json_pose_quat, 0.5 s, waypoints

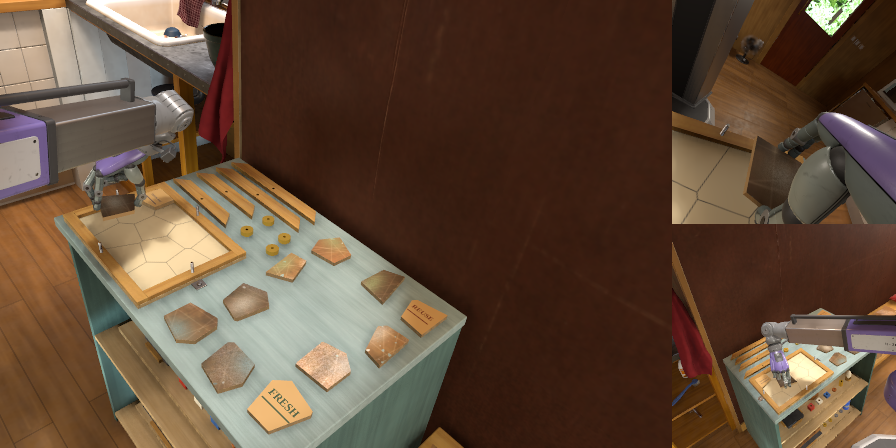R 445 430 80, -10 1 -100, -98 16 10, 65, tips 15 6 122, 24 86 123, 6 87 123, -9 29 72, -18 31 64. Base. Camera 339 -550 719, 46 67 -58, 86 -50 10
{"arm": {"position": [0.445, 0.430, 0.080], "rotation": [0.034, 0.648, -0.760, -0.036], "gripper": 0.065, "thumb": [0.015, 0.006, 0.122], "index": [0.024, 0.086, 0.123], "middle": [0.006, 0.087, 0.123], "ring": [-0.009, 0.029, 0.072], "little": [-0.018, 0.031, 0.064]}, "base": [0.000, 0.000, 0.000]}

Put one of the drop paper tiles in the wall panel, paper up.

{"arm": {"position": [0.409, 0.475, 0.066], "rotation": [0.046, 0.750, -0.659, -0.038], "gripper": 0.050, "thumb": [0.015, 0.011, 0.122], "index": [0.024, 0.084, 0.124], "middle": [0.006, 0.084, 0.123], "ring": [-0.009, 0.029, 0.070], "little": [-0.017, 0.032, 0.064]}}
